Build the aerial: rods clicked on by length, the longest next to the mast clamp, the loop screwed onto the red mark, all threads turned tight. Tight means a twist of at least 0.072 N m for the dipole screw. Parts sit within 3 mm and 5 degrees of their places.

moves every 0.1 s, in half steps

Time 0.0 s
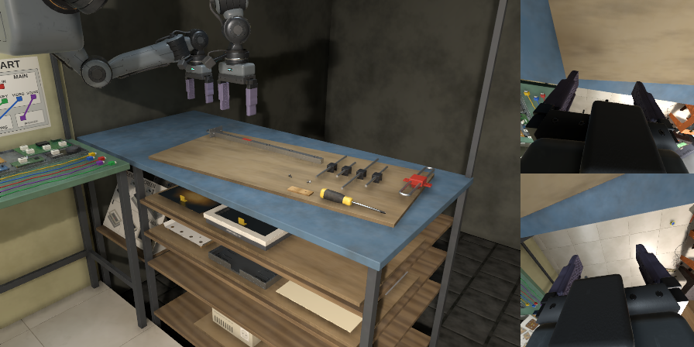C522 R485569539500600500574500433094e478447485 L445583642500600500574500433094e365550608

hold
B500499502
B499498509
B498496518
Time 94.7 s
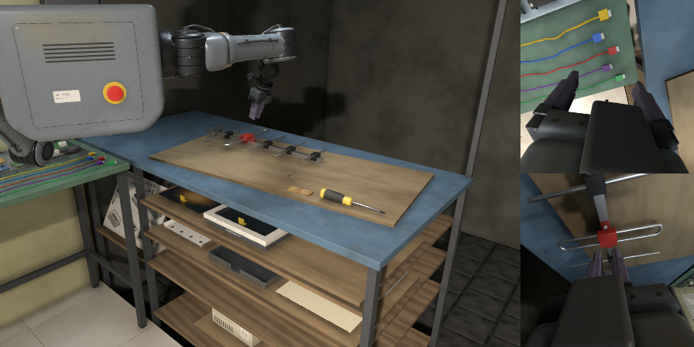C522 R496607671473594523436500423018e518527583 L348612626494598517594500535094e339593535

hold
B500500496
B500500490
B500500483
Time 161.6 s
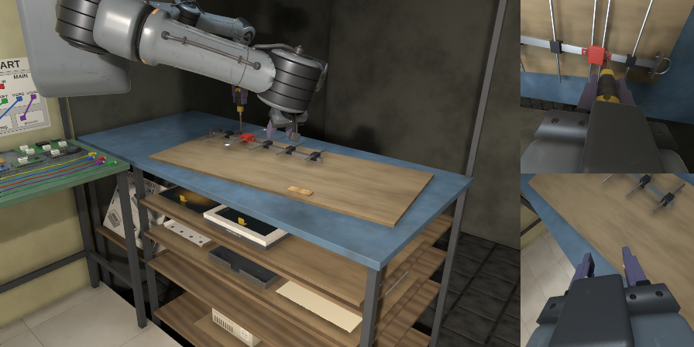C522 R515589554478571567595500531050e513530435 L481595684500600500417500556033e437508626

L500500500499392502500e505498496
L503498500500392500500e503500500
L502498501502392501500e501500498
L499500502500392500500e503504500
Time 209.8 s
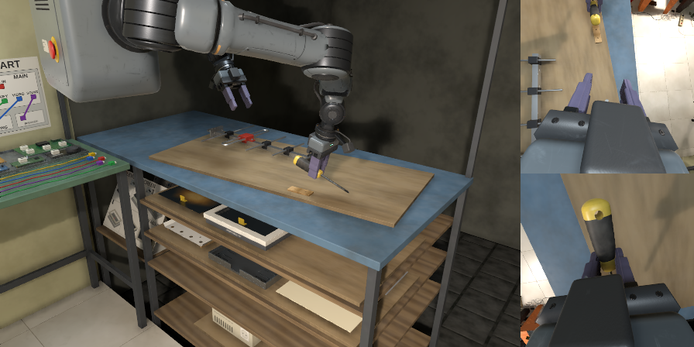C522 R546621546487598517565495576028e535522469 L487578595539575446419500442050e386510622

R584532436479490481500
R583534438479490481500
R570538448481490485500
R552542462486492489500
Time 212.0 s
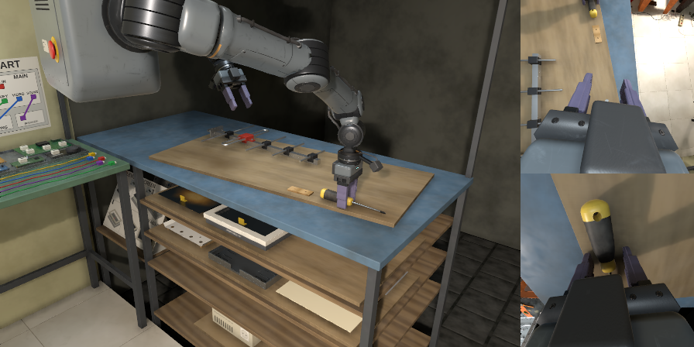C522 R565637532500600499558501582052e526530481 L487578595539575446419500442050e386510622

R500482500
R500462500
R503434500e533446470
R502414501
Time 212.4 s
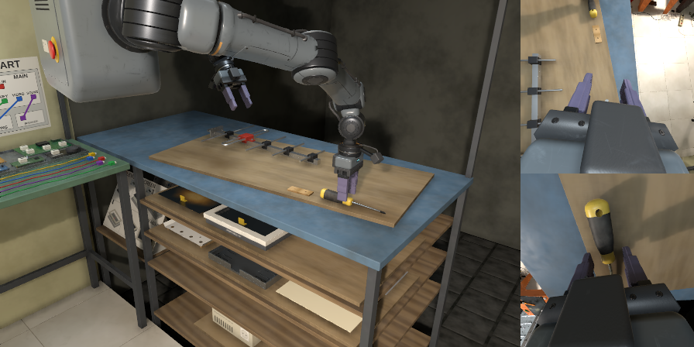C522 R565629532500600500558500582052e531523477 L487578595539575446419500442050e386511622

R500406500
R500410500
R500430500
R500454500
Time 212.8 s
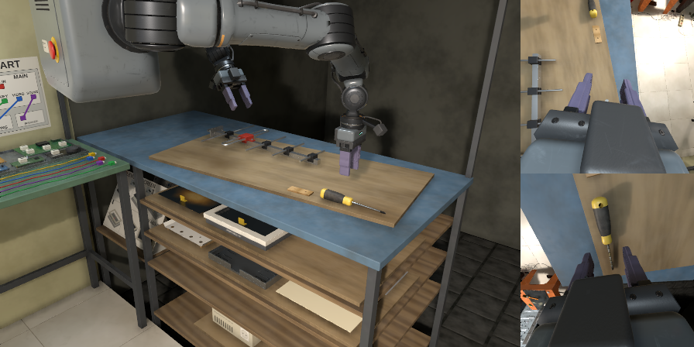C522 R565610532500600500558500582052e536511471 L487578595539575446419500442050e386511622

R497478500
R500494500500500500500
hold
R500500500
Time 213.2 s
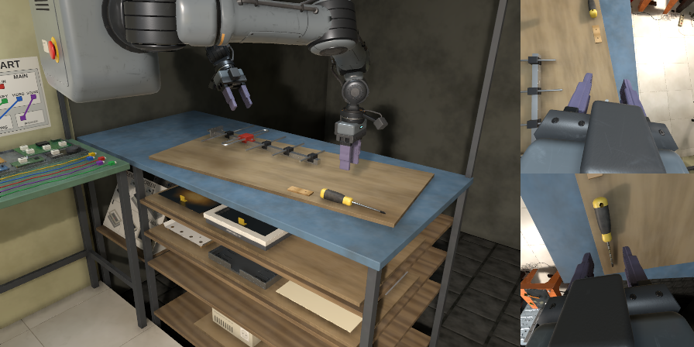C522 R565607532500600500558500582052e537509470 L487578595539575446419500442050e386511622

hold
hold
hold
hold
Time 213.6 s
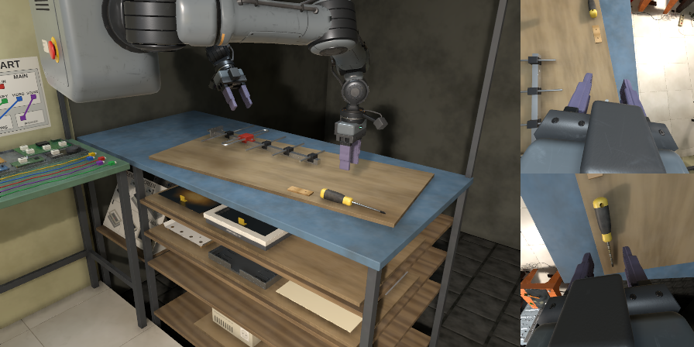C522 R565607532500600500558500582052e537509470 L487578595539575446419500442050e386511622

hold
hold
hold
hold
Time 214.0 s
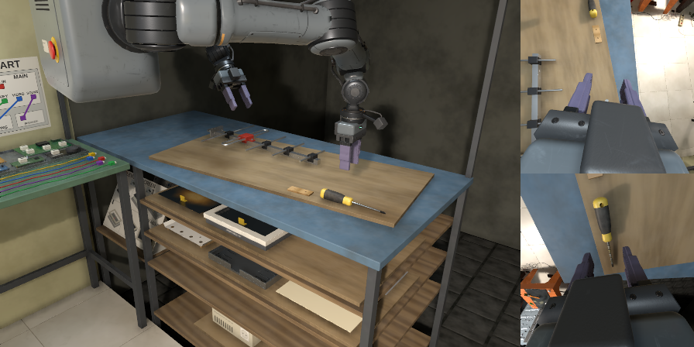C522 R565607532500600500558500582052e537509470 L487578595539575446419500442050e386511622

done
